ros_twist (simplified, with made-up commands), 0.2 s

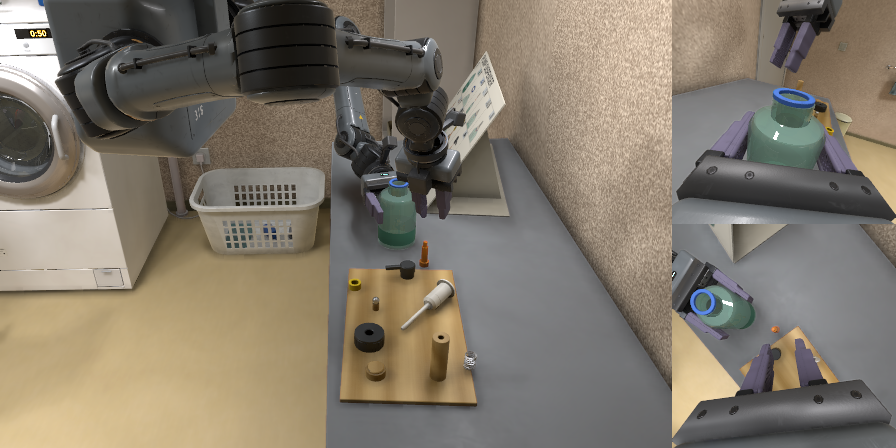R 484 -47 954, 12 33 -94, 94 -34 0, 32. L 423 57 881, 40 -91 -7, -91 -40 0, 79. Base. Camera 486 -965 1454, -16 85 -51, 98 17 -2

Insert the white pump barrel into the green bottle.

right_twist: {linear: {x: 0.010, y: -0.013, z: 0.001}, angular: {x: -0.09, y: 0.02, z: -0.04}}
right_gripper: {position: 0.032}
left_twist: {linear: {x: 0.000, y: 0.000, z: 0.000}, angular: {x: 0.00, y: 0.00, z: 0.00}}
left_gripper: {position: 0.069}
cmd_vel: {linear: {x: 0.000, y: 0.000}, angular: {z: 0.00}}
